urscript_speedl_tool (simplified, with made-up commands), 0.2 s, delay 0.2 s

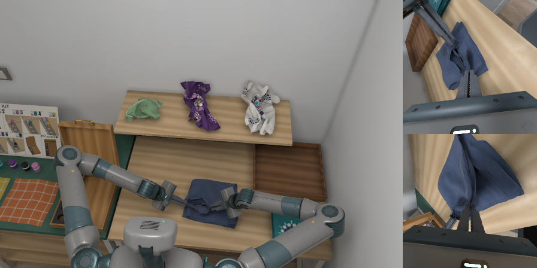R 37 1551 857, -52 80 30, 32 51 -80, 6. L -105 1551 879, 57 80 18, -48 51 -72, 3. Base. Camera 1637, -1 76 64, 100 1 0

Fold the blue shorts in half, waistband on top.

right: speedl(in_tool([0.000, 0.000, 0.000, 0.00, 0.00, 0.00]), a=5)
right: rq_move(247)
left: speedl(in_tool([0.003, 0.004, 0.004, 0.00, 0.00, 0.02]), a=5)
left: rq_move(253)
set_base([0.000, 0.000, 0.00])
